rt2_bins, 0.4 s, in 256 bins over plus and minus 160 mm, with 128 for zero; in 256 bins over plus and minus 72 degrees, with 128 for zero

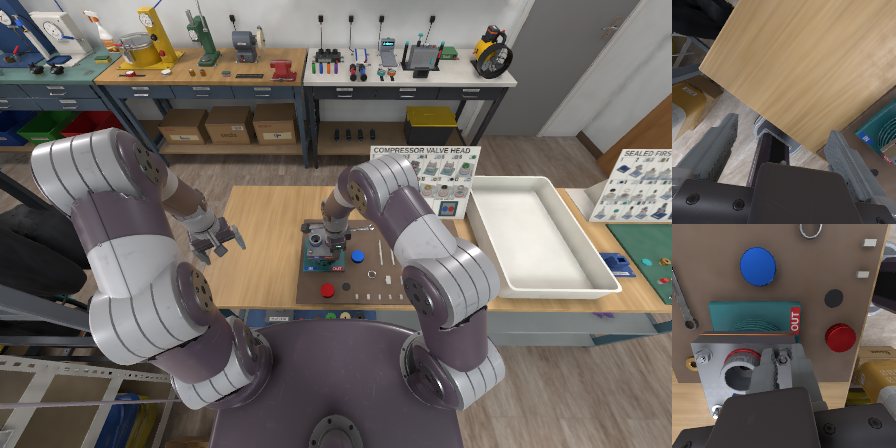R 415 4 132, -1 0 -100, -98 -18 1, 18. L 364 332 216, 1 0 -100, 49 -87 0, 94. Base. Head 0 55. Camera 15 2 861, 57 0 -82, 0 -100 0

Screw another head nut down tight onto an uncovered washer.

0 128 128 127 129 128 211 206 128 128 128 128 128 128 0 128 128 128 128 128
